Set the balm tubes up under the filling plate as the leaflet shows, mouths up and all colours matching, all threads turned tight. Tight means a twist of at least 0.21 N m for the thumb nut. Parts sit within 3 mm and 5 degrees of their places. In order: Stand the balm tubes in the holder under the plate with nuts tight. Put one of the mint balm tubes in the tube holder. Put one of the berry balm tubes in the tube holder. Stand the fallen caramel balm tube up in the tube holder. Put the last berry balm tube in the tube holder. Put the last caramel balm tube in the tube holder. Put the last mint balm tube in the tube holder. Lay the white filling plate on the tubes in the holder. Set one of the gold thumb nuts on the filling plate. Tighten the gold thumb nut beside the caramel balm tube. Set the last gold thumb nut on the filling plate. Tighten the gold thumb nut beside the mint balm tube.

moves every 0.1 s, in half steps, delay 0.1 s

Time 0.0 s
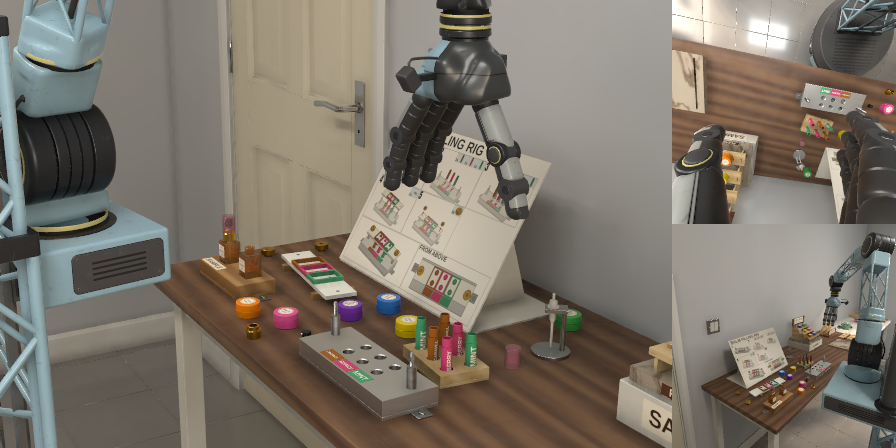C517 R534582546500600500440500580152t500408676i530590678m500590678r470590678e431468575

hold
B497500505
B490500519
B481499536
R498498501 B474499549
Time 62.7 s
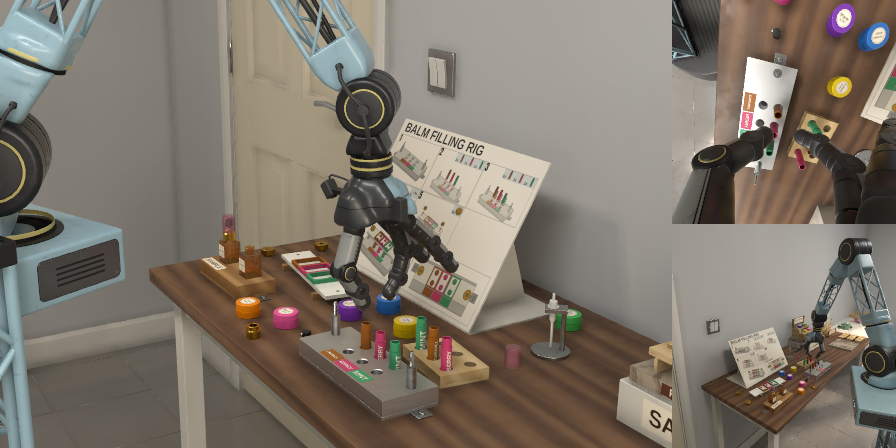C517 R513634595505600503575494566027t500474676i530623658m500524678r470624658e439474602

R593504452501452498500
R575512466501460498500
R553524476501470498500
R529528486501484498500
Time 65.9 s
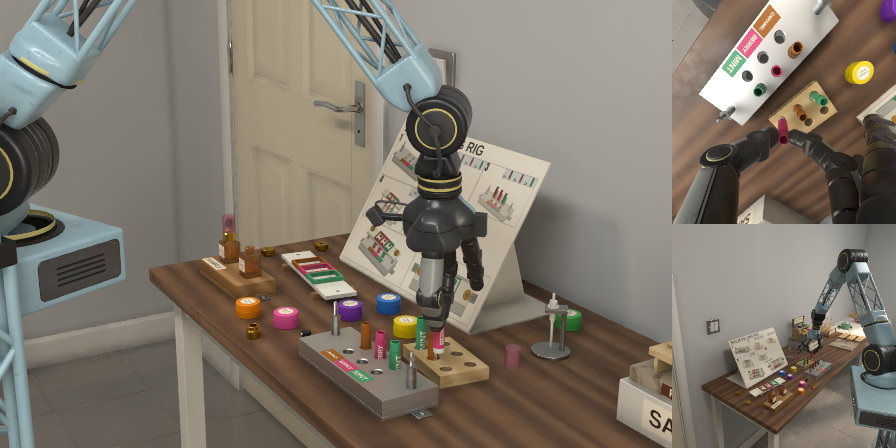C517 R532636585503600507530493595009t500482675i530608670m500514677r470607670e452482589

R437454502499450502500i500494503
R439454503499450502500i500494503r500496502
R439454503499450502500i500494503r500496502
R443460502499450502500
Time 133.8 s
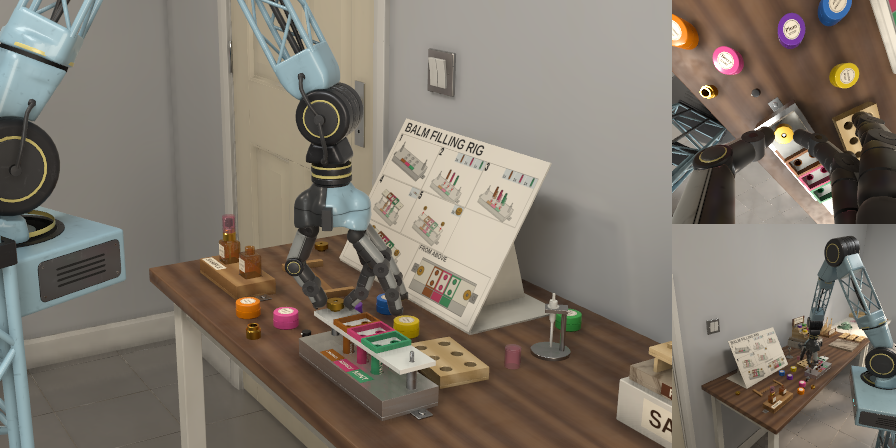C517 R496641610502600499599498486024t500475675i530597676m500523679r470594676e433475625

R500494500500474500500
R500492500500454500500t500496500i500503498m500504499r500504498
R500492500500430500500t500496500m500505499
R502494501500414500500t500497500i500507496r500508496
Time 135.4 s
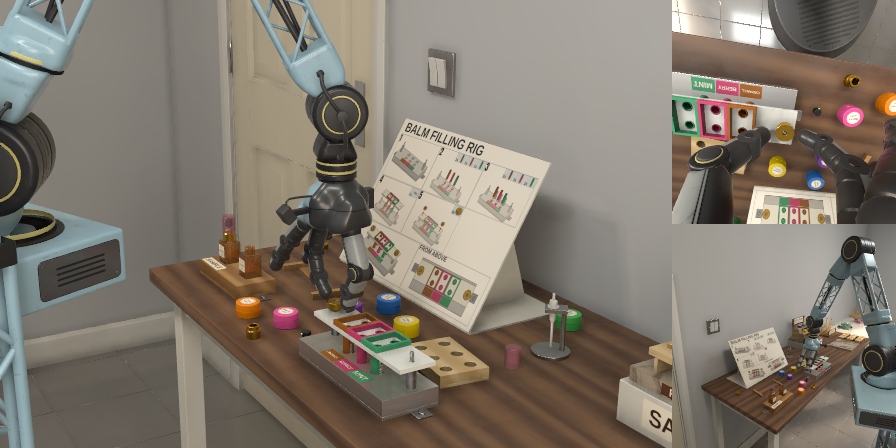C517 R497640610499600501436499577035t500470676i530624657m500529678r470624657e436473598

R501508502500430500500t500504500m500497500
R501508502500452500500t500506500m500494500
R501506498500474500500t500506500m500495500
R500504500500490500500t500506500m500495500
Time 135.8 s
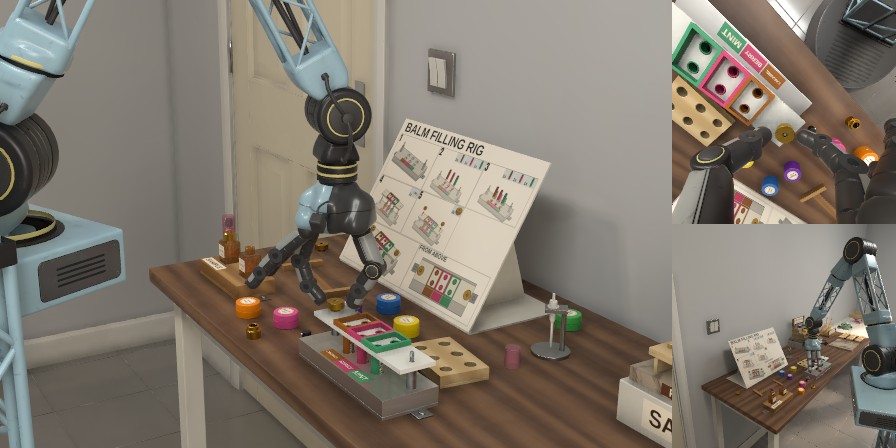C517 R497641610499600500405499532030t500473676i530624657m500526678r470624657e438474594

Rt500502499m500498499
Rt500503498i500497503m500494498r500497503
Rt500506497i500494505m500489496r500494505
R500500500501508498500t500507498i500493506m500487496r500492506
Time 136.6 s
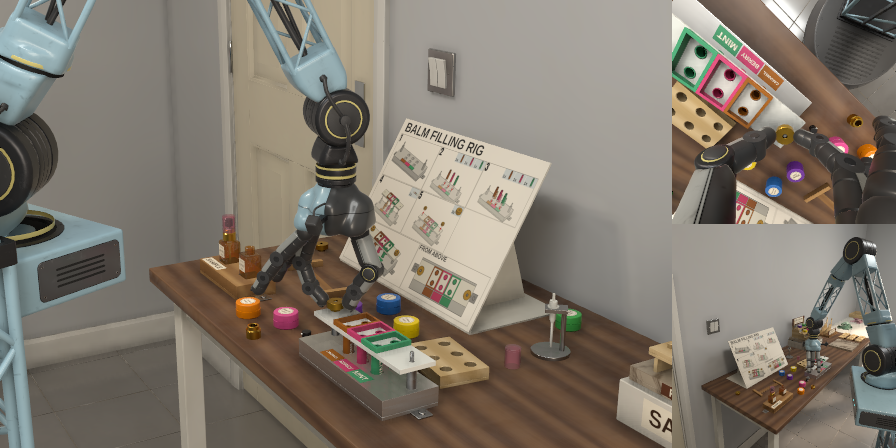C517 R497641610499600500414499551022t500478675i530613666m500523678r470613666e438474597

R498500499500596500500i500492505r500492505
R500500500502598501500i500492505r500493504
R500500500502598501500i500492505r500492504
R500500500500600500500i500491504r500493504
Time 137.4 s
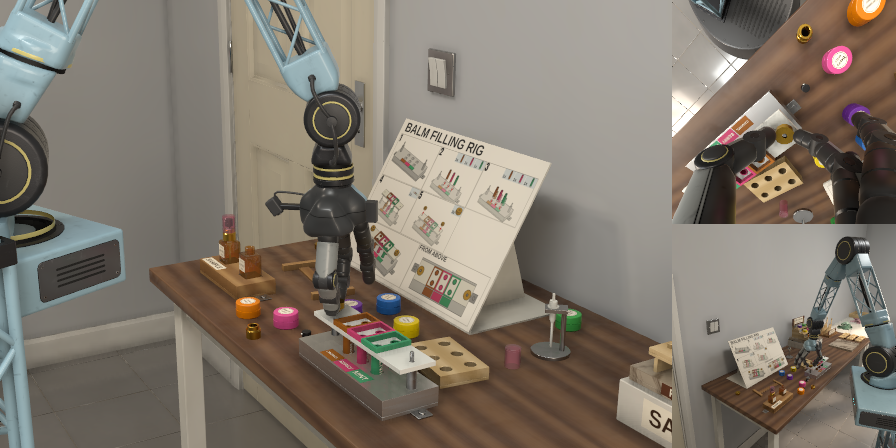C517 R497641610501600501543499590022t500477675i530596676m500522678r470597675e435474612

R500500500500598500500
R500500500500600500500
R500500500501600498500
R500500500501592498500
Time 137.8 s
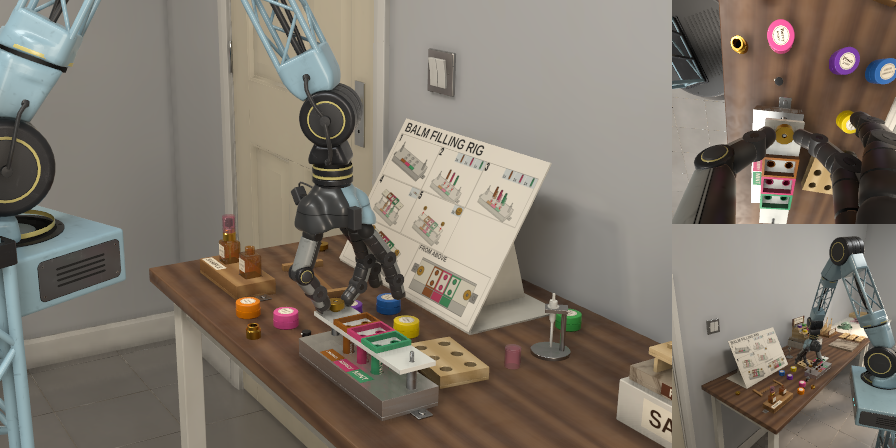C517 R496641610501600500593499537022t500477675i530595676m500522678r470595676e434474620

R500500500500578500500
R500500500500556500500t500504499m500493498
R501498498500526500500t500501500m500499500
R501498498500504500500t500499500m500501500
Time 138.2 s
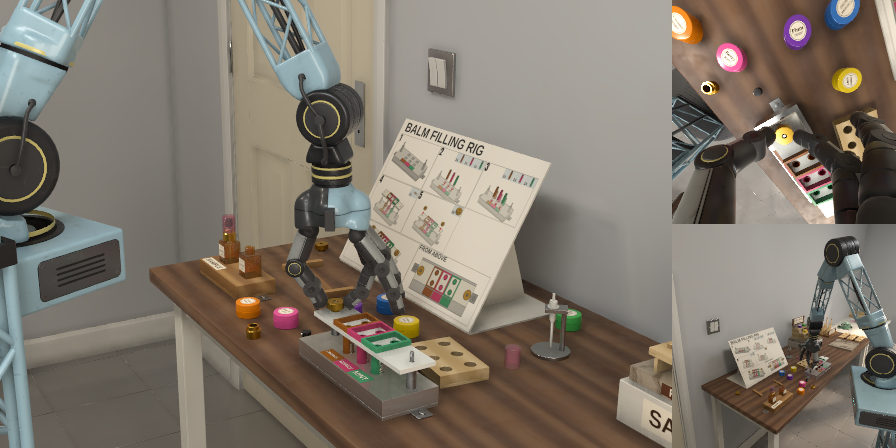C517 R496642610502600499599498488022t500477675i530595676m500522678r470595676e434475625

R500498500500496500500
R500496500500486500500t500499500m500501500
R500494500500470500500m500501500
R500494500500450500500t500496500m500504500e497494482
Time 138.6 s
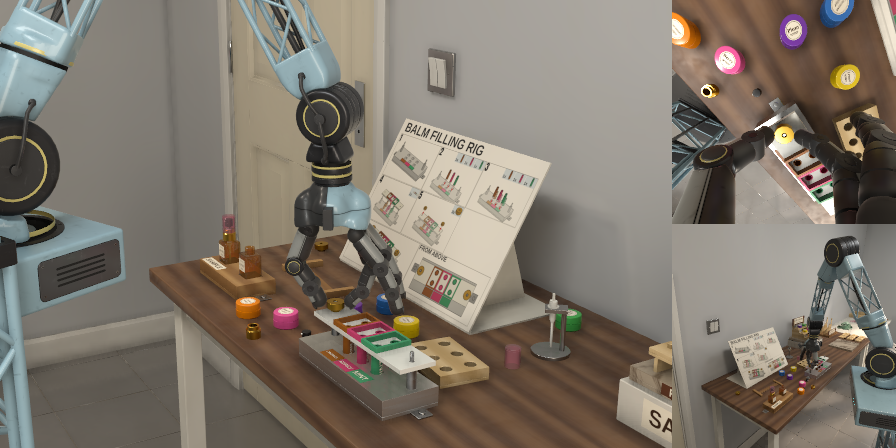C517 R496641610502600500599498490026t500475676i530595676m500524678r470595676e433475625

R500494500500426500500m500503500
R500496500498410499500t500496500i500512494r500512494
R501496498498404499500i500517491m500501500r500519489
R500498500500402500500i500517490m500501500r500522486
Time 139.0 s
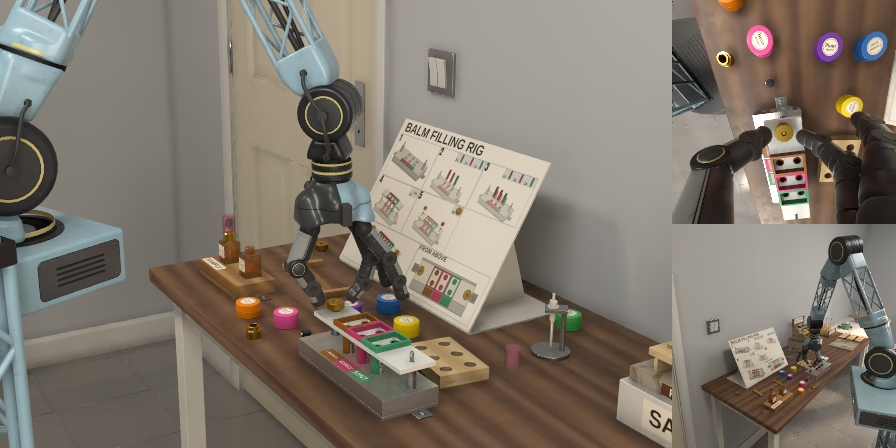C517 R497640610502600500587498549032t500471676i530601673m500527678r470602673e433473617

R501500498499400502500t500499500i500516489r500516489
R501500498499400502500i500513490r500511492
R500500500500402500500i500510492r500506495
R500500500500402500500
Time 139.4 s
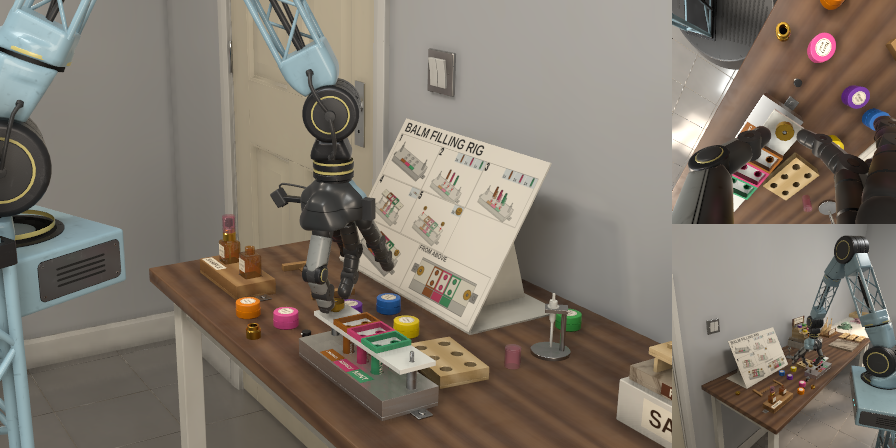C517 R497640610501600501539499592034t500470676i530619662m500528678r470622660e434473610

R500500500500400500500r500502498
R502500501500400500500
R500500500500402500500e505500474
R500500500500402500500r500503497
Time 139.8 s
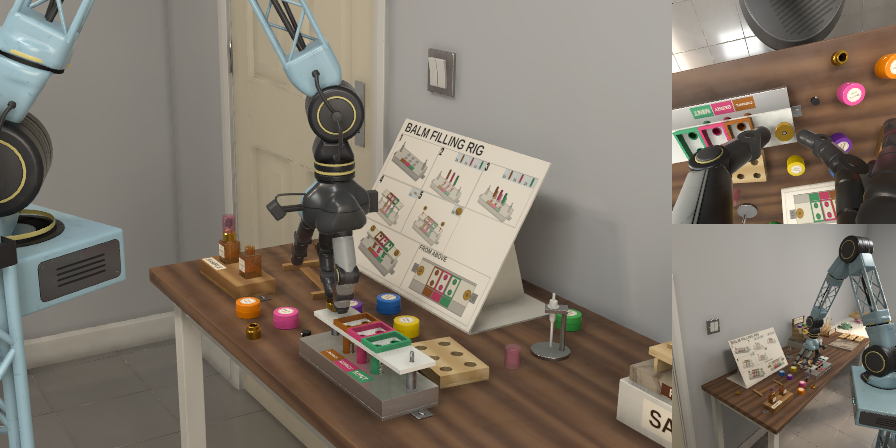C517 R497640610500600501456499590034t500470676i530624657m500528678r470623659e436473601

R499502502500404500500r500503497
R500504500498414499500
R502506501498430499500t500504500m500497500r500502498
R501508502500452500500t500505500m500495500
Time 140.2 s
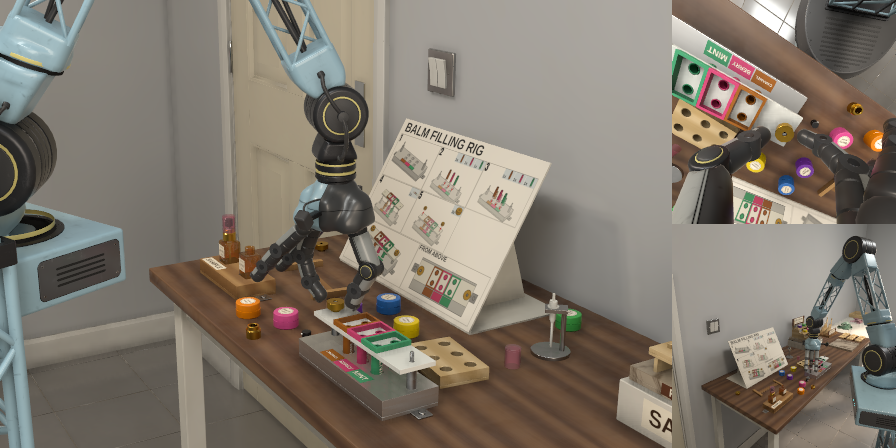C517 R497640610500600500412499548034t500470676i530624657m500528678r470622659e437473597

R500506500500472500500t500505500m500495500
Rt500505500m500495500
Rt500502500m500499500
Rt500502499i500499501m500495498r500502498
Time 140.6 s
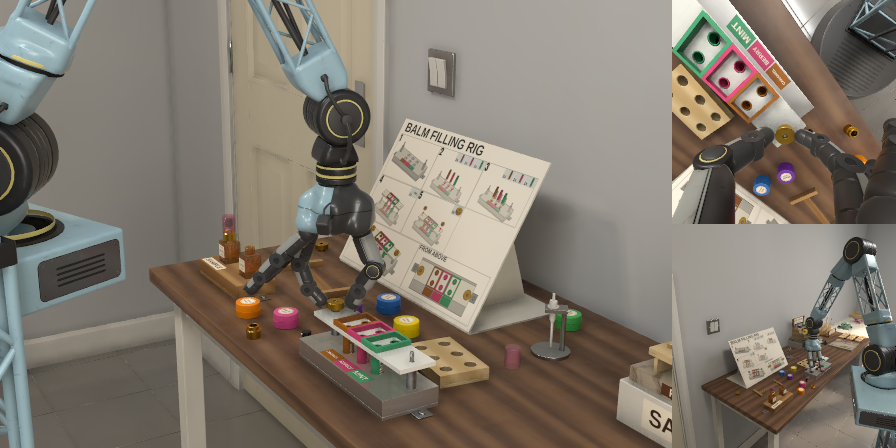C517 R497641610500600500403500525025t500476676i530624657m500524679r470622660e438474595

Rt500505498i500493506m500491497r500499501
R500502500500508500500t500507497m500487495r500495504
R500502500502524501500i500492506m500488496r500492506
R500500500502546501500t500507498i500492506m500487496r500492506
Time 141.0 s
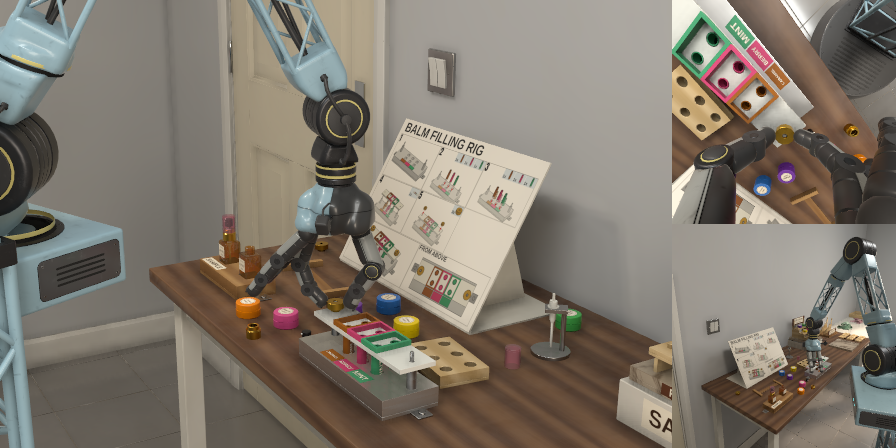C517 R497641610499600500404500527023t500477675i530619662m500523678r470619662e438474595

R500500500500568500500i500492506m500487496r500492506
R500500500500586500500t500507498i500492505r500492505
R500500500500596500500i500492505r500495503
R501500498500600500500i500492505r500497502
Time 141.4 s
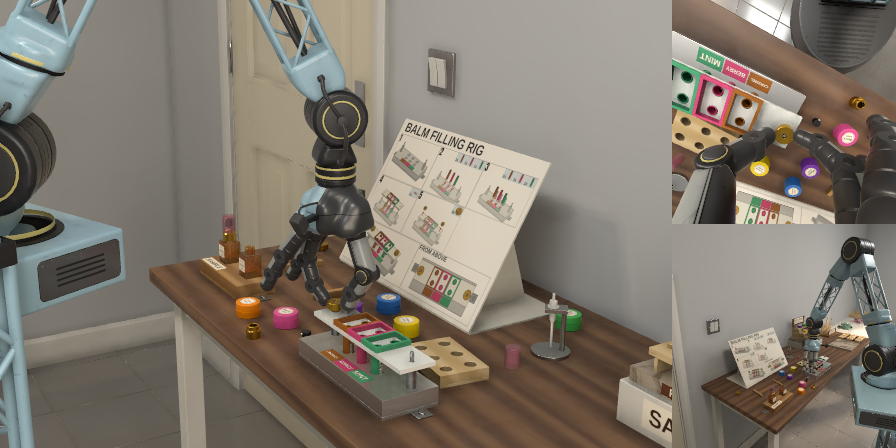C517 R497641610500600501434499575022t500477675i530608669m500523678r470607671e437473601

R500500500500602500500i500492505r500495503
R498500499502602501500
R498500499502602501500i500496502r500498501
R500500500500602500500r500499500e493502546
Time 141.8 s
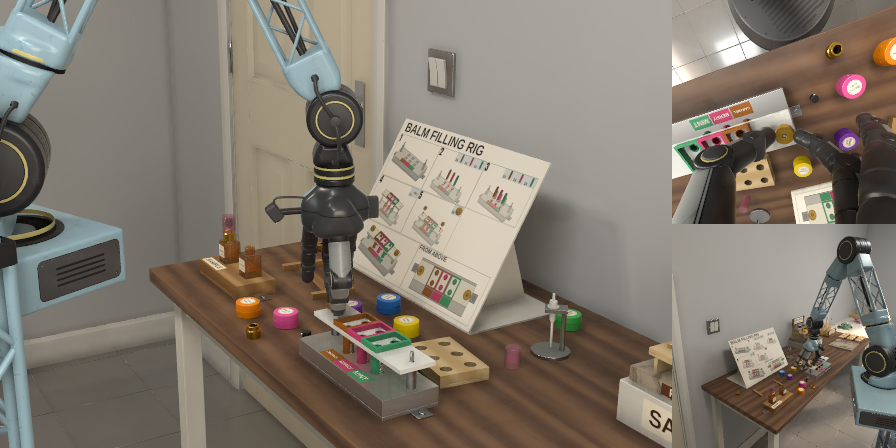C517 R496641610500600502505498600022t500477675i530600674m500523678r470602673e436473608

R500500500500602500500
R500500500500602500500i500498500r500498501
R501500498500602500500r500496502
R500500500500602500500i500497501
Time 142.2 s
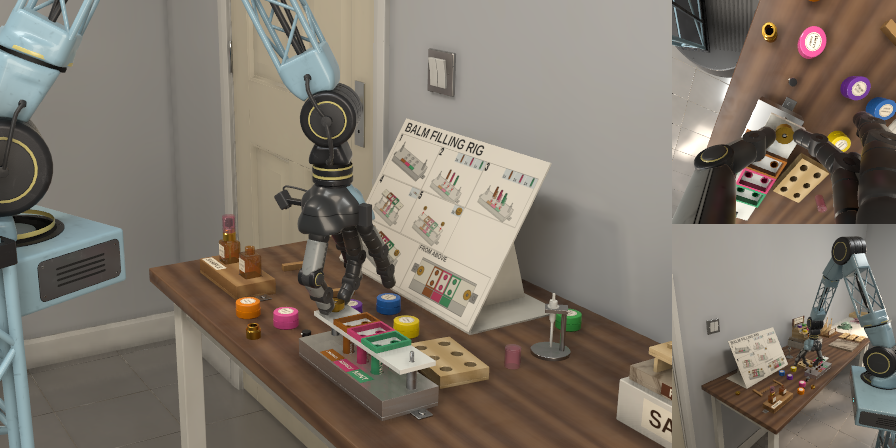C517 R496641610501600501567498575022t500477675i530598675m500522678r470602673e435474615

R498500499500602500500
R498500499500596500500
R500500500500580500500r500498501
R500500500500556500500t500504499m500493498r500499500
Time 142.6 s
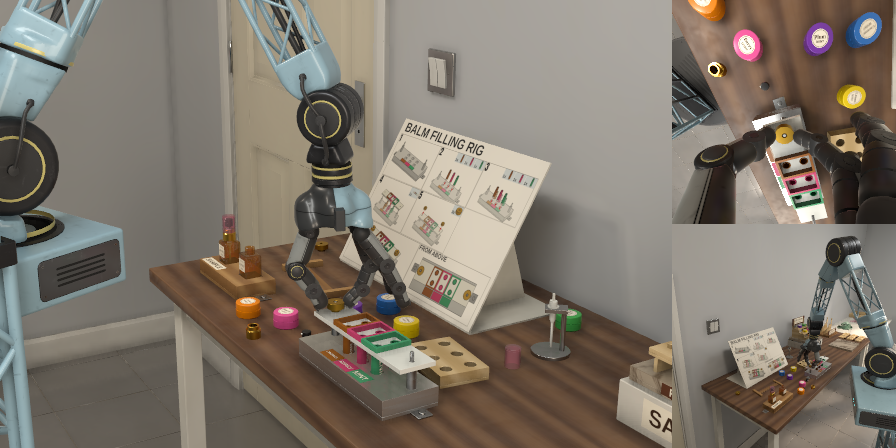C517 R496641610502600500600498508022t500477675i530595676m500522678r470598675e434475624

Rt500501500m500499500r500501500
Rt500499500m500501500
R499498498500496500500r500501500
R501498498500486500500t500499500m500501500
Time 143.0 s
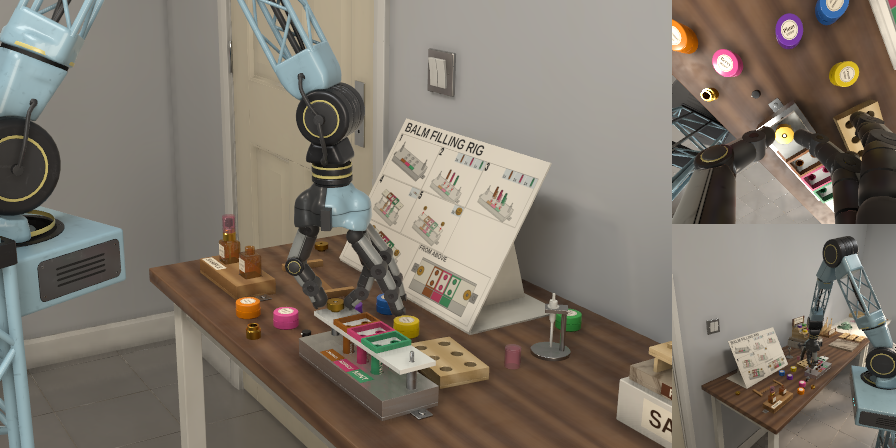C517 R496641610501600500599499484025t500476676i530595676m500524678r470599675e433476627

R500496500500470500500t500499500
R500492500500450500500t500496500m500503500
R500492500498428499500i500502499r500501499e495490474
R501494498498410499500t500496500i500515492r500512493e499492468
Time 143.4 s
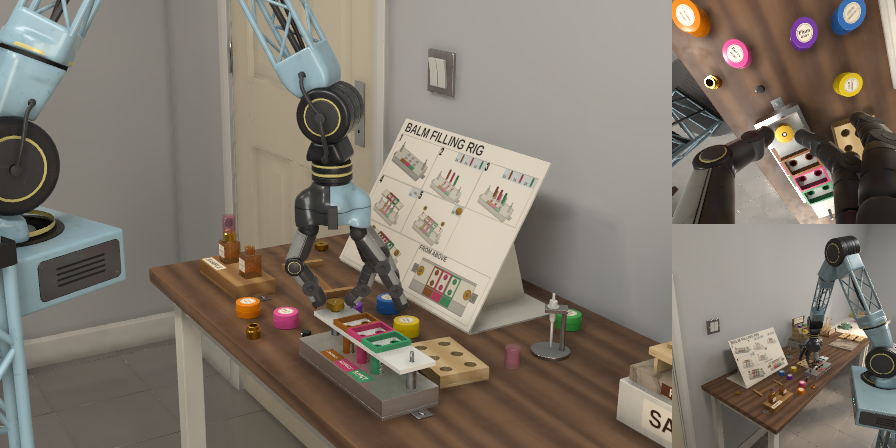C517 R496640610502600500599498512029t500473676i530595676m500526678r470599675e433474622

R500498500500402500500i500520489r500519488
R500500500500400500500i500520488m500501500r500518487
R500500500500400500500t500499500i500515489r500513490
R500500500500398500500i500510492r500508493
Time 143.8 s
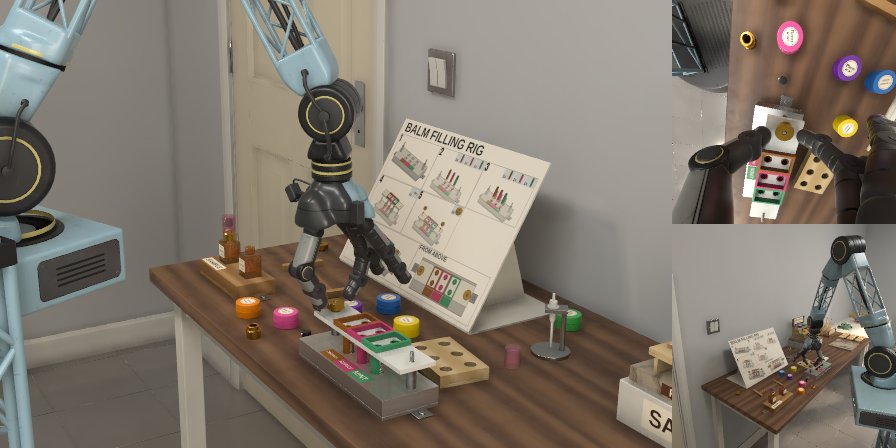C517 R496640610502600500565499576034t500470676i530617664m500528678r470617664e434473614

R502500499500398500500r500508493
R502500499500400500500i500505496
R502500501499400502500
R500498500498398501500e505500474
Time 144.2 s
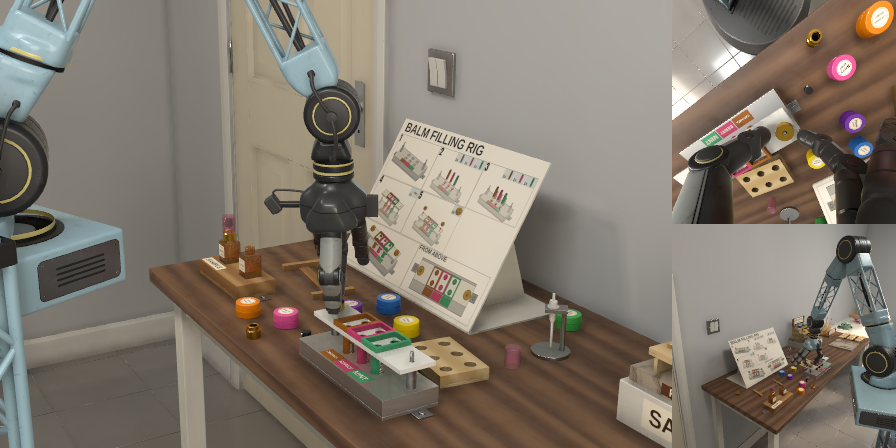C517 R497640610501600501494499600034t500470676i530623658m500528678r470623659e435473605

R500500500500398500500
R499500502500400500500i500502498
R500502500500404500500
R500504500500412500500
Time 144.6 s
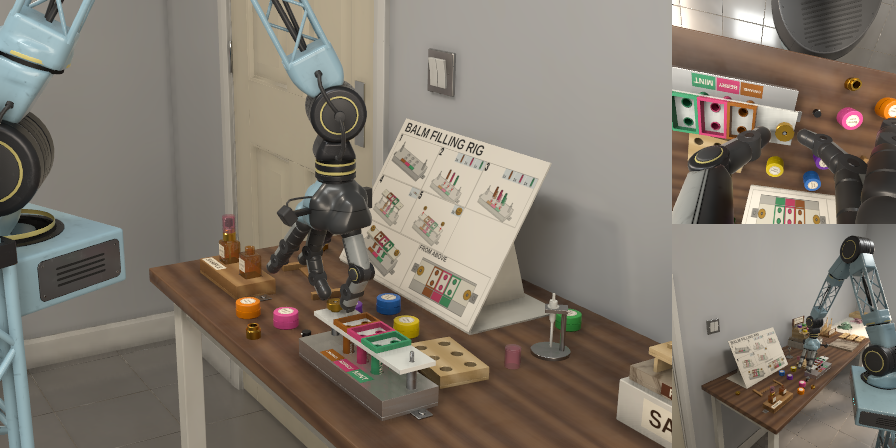C517 R497640610499600500426499567035t500470676i530623659m500528678r470624658e437473599

R500506500500430500500t500503500i500502498m500496500r500501499
R500508500500452500500t500505500m500494500
R499508502500474500500t500505500
R500504500500490500500t500505500m500494500
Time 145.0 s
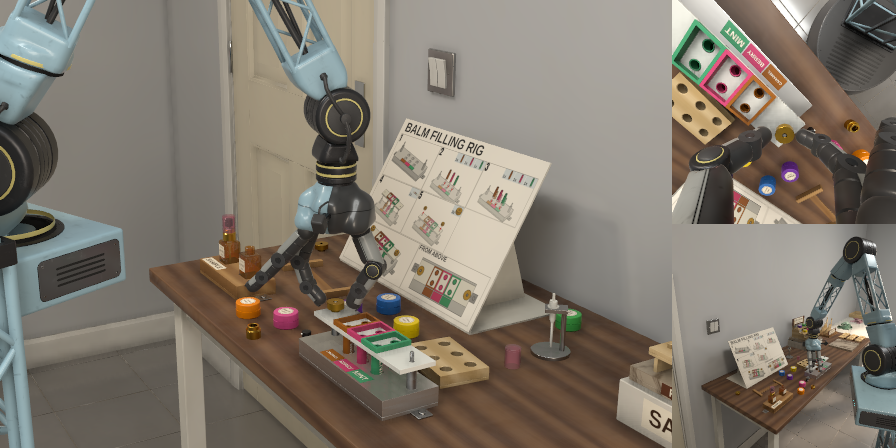C517 R497641610499600500404499526028t500473676i530622659m500524678r470623659e439474595

Rt500505500m500500499
Rt500501499i500502498m500496498
Rt500504499i500500499m500490497r500499500
R500500500500508500500t500507497i500496503m500485495r500495504
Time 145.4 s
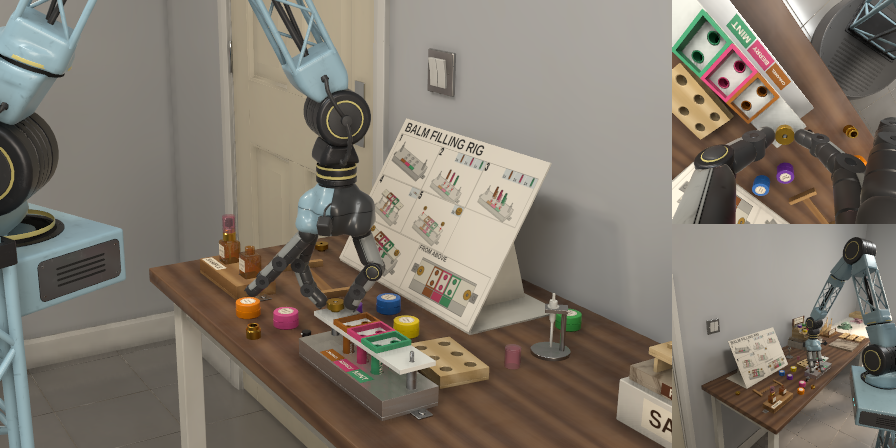C517 R497642610499600500403499524024t500476676i530621660m500523678r470622660e439474595

R500498500500524500500i500493505m500485495r500492506
R502498501500546500500t500508497i500494505r500494505
R502500501500570500500i500496503r500496503e495498530
R502498501500586500500i500498501r500498501
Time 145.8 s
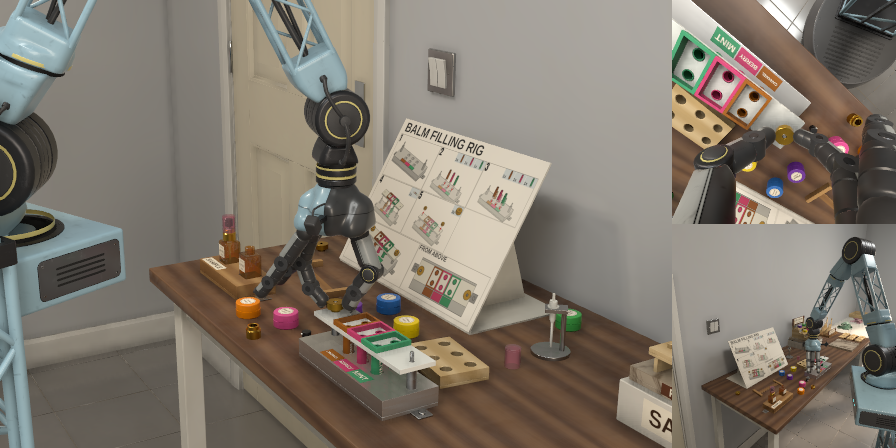C517 R497642610499600500416499554023t500477675i530611669m500523678r470610669e438474598

R500498500501596498500t500507498
R500500500501600498500i500498501
R500498500500602500500i500495503r500503498
R500498500502602501500
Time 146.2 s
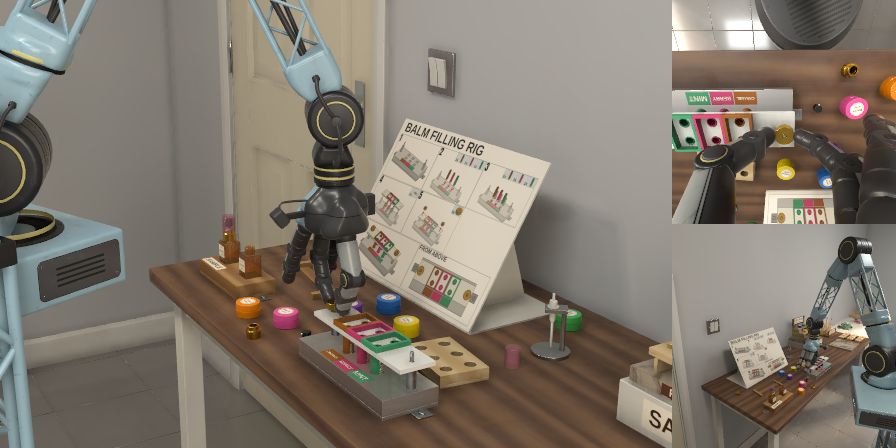C517 R496642610500600501475499597023t500476675i530607671m500522678r470604673e437473605

R500500500502602501500i500495503r500504497
R501500498500602500500
R501500498500602500500e493502546
R500498500500602500500
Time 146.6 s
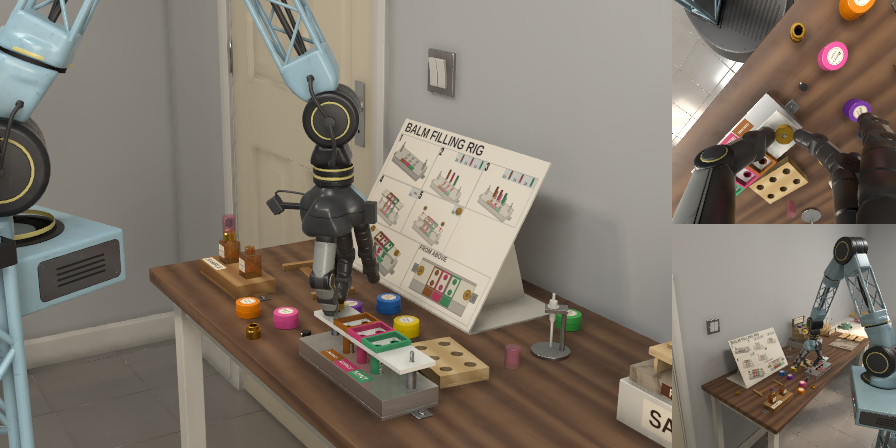C517 R496642610501600501541499591023t500476676i530603673m500522678r470603674e436474611

R500498500500602500500
R501500498500602500500
R498500499500602500500
R498500499500594500500
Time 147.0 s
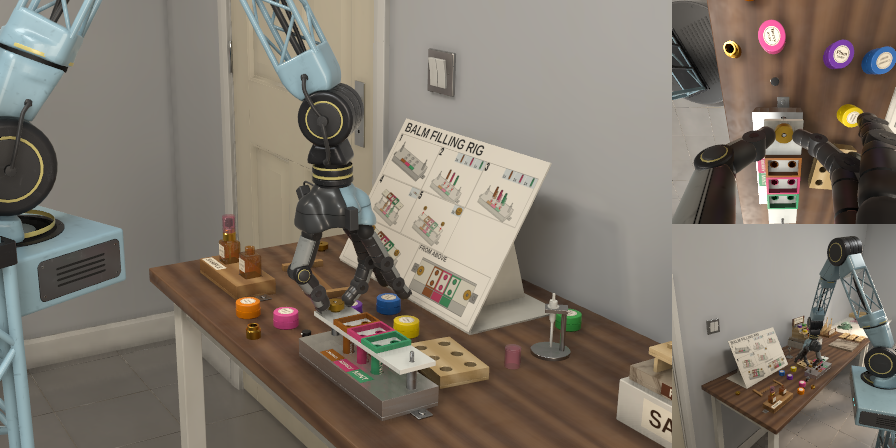C517 R497641610502600500593498537022t500476676i530602673m500521678r470602674e434475620

R498500501500580500500
R500500500500556500500
R500502500500526500500
hold
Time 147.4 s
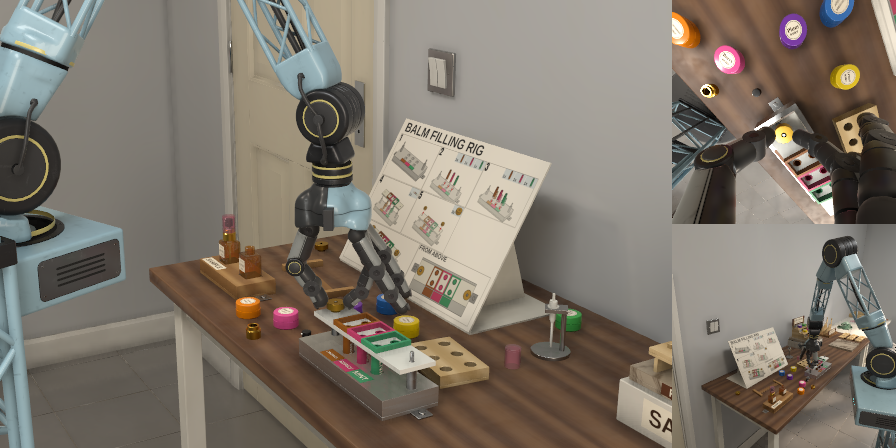C517 R497641610502600500599498485022t500476676i530602673m500521677r470602674e433476628

R499502502500500500500
hold
Rt500504498m500493498r500504498
R499500502t500501500m500499500r500501500
Rt500499500m500501500
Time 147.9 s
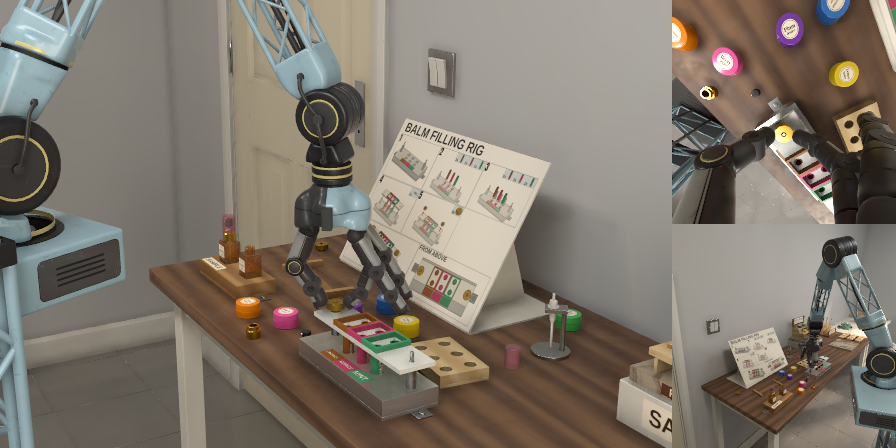C517 R497641610502600500599498485022t500476675i530602673m500522678r470603673e433476628

hold
Rt500499500m500500499
Rt500499500m500501500
Rt500495500i500504498m500504500r500506497
Rt500492500i500513492m500507500r500508495
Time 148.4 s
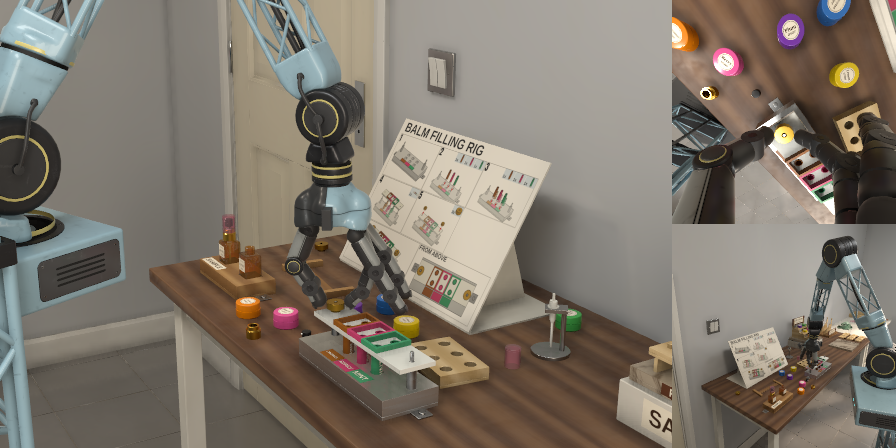C517 R496641610502600500599498485028t500474676i530604673m500525678r470602674e433476628

Rt500494500m500505500r500512492
Rt500497500i500509494r500516488
Ri500508494
Ri500506495r500511491
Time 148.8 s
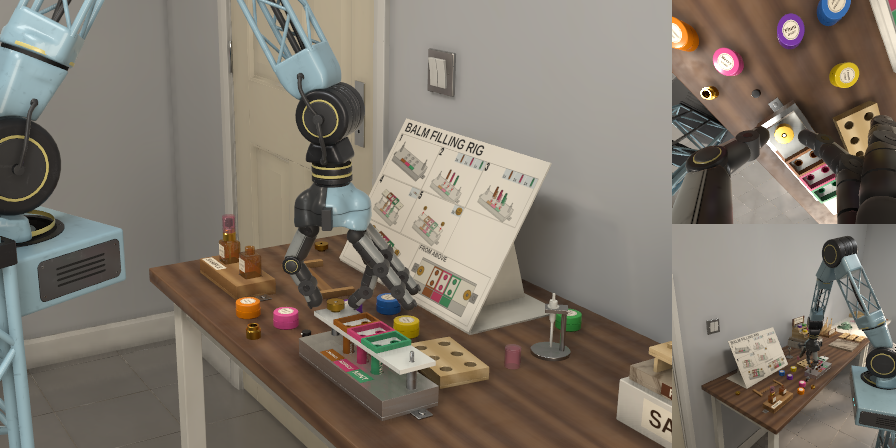C517 R496641610502600500599498485038t500468676i530616665m500530678r470616665e433476628

R500498500500480500500
R500496500500440500500i500505496
R501496498500410500500i500505496r500501499
R501498498498400499500i500505496
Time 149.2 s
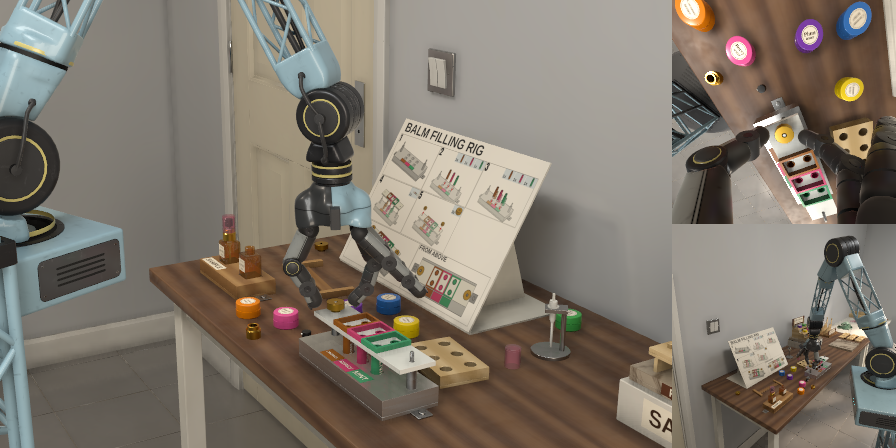C517 R496641610502600500599498515038t500468676i530620661m500530678r470624657e433475625

R500500500498400499500i500503497e504494464
R500500500500400500500r500502498
R501498498500398500500i500502498
R501498498500398500500
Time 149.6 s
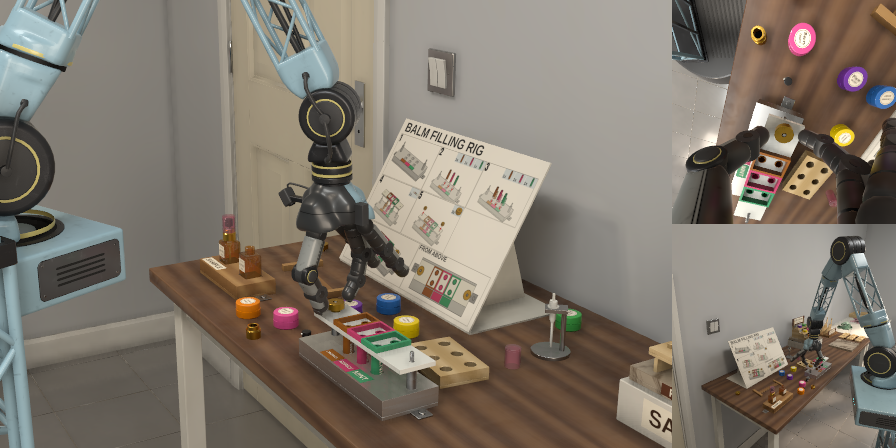C517 R496641610502600501561499579038t500468676i530624658m500530678r470623659e434474616

R500500500500400500500
R502500501499400502500
R502500501499400502500e506500473
R500500500500400500500
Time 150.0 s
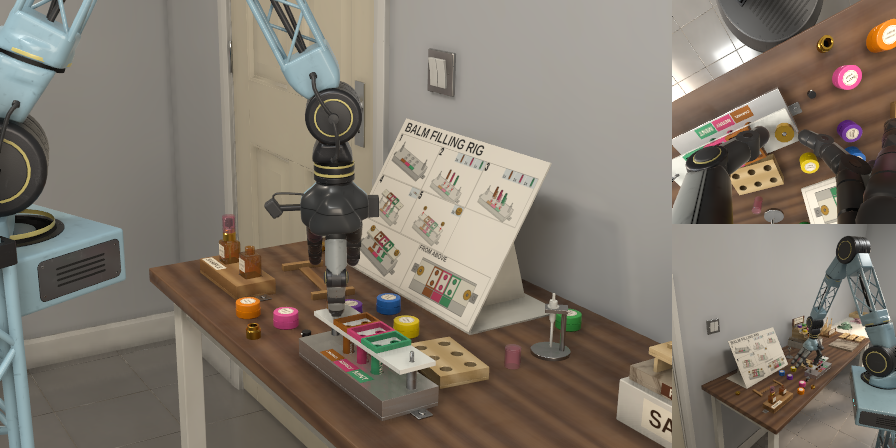C517 R497641610500600501489499599038t500468676i530625657m500530678r470623659e436473607

R500500500500400500500
R501502498500398500500
R502508501500400500500t500501500r500502498
R500508500500430500500t500504500m500497500
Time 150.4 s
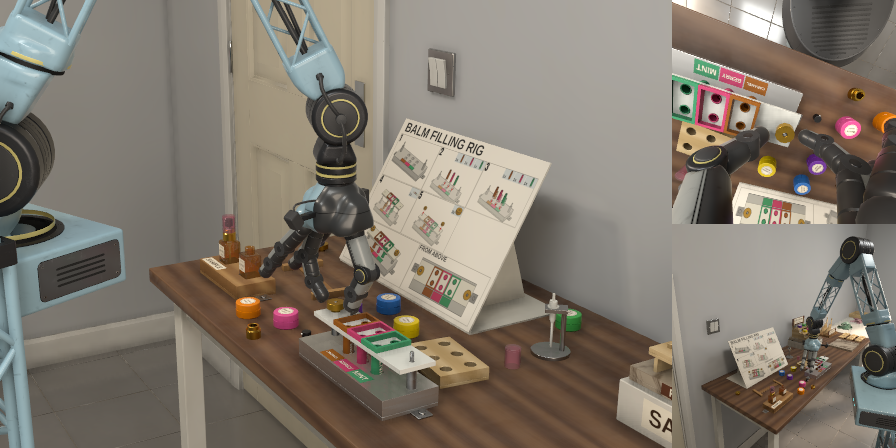C517 R497641610499600501423499563038t500468676i530625657m500530678r470623659e437473601

R500504500500472500500t500508500m500493500
Rt500510500m500490500
Rt500511500m500489500
R500500500500500500500t500502499i500499501m500496499r500502498
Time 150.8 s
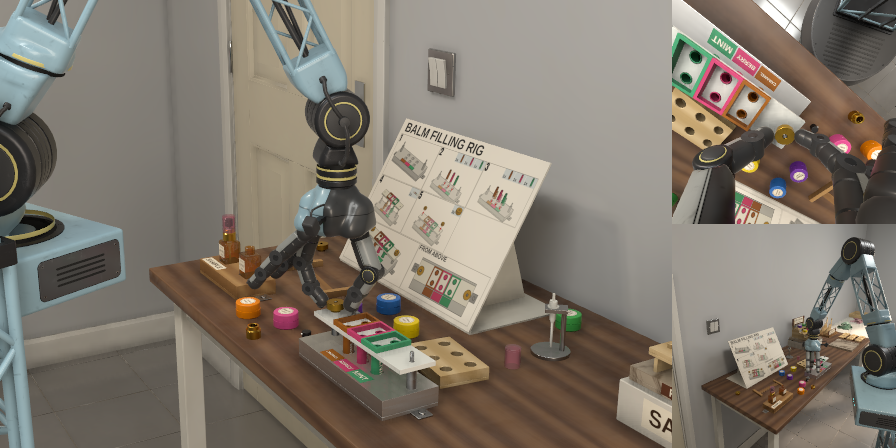C517 R497642610499600501411499545023t500477676i530625657m500523679r470622660e438474597

Rt500507496i500494505m500486494r500499500
Rt500514493i500493506m500474488r500496503
Rt500518492i500492506m500471486r500494505
Rt500519492i500492506m500470486r500495504
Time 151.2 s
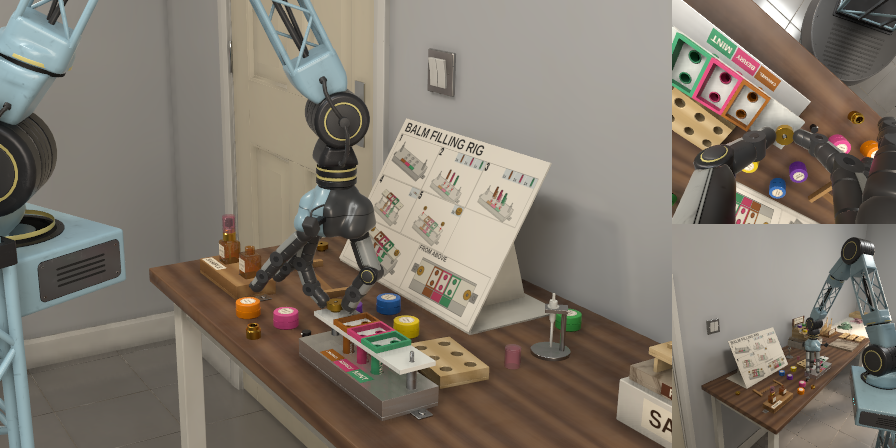C517 R497642610499600501411499545021t500478675i530619662m500522677r470615665e439474597

Ri500492506m500470487r500496503
R500500500500512500500t500519493i500492505r500496503
R500500500500528500500i500492505
R500500500500536500500i500492505r500497502
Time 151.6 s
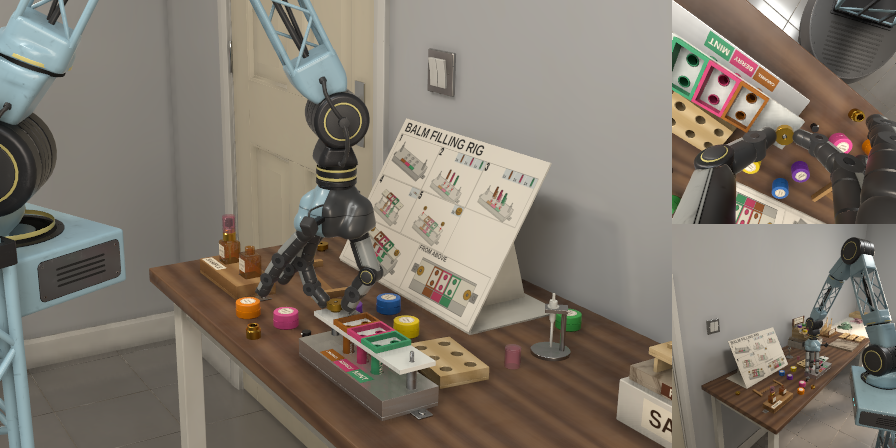C517 R497642610499600501415499553021t500478675i530608669m500522677r470610669e439474598

R500500500500536500500i500492505
R500500500500538500500i500492505
R500500500500538500500
R500500500500526500500
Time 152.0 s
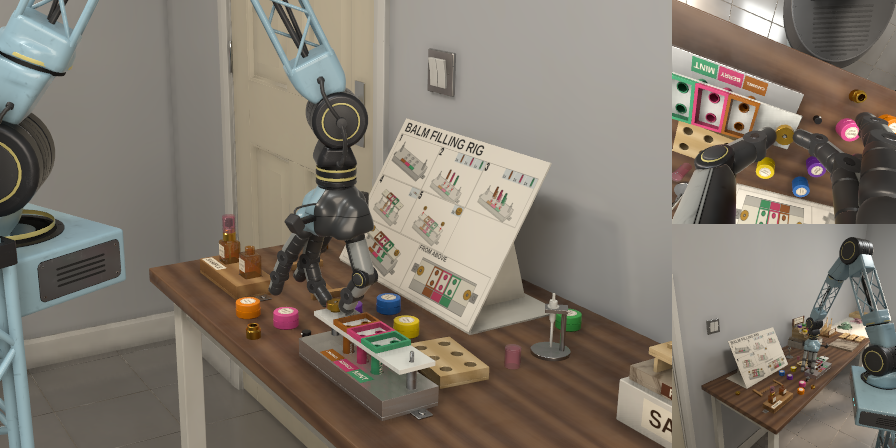C517 R497642610499600501430499572021t500478675i530600675m500522677r470608670e438474600

R500500500500512500500
hold
hold
R500500500500512500500
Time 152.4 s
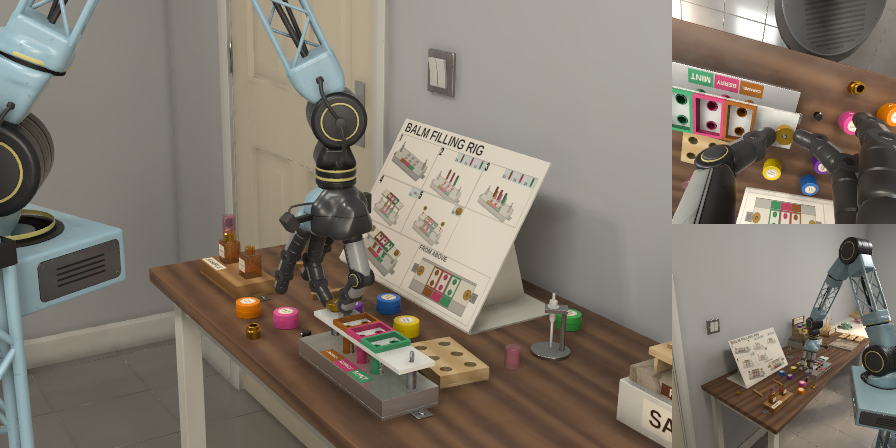C517 R497642610499600501436499577021t500478675i530598676m500522677r470608670e438474601

R500500500500524500500
R500500500500530500500
R500500500500528500500
R500502500500518500500
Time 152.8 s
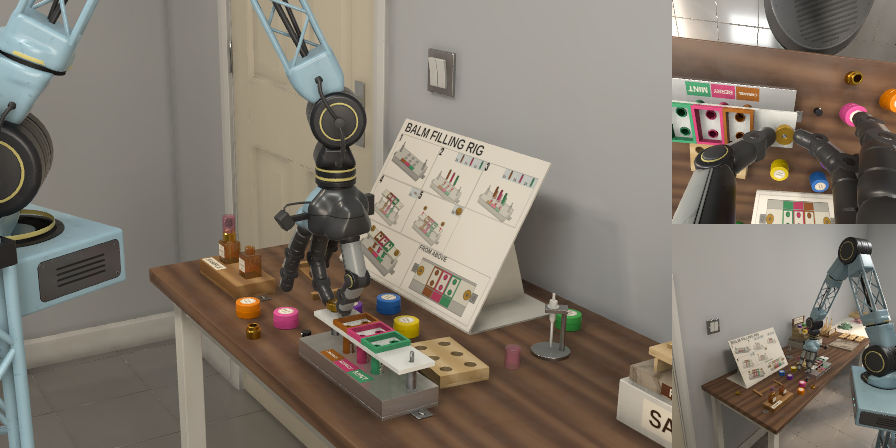C517 R497642610500600501449499586021t500477675i530598676m500522677r470608670e438474603

R498502499500508500500
hold
hold
R496500499t500510497m500484495
R496496499t500499500m500499500
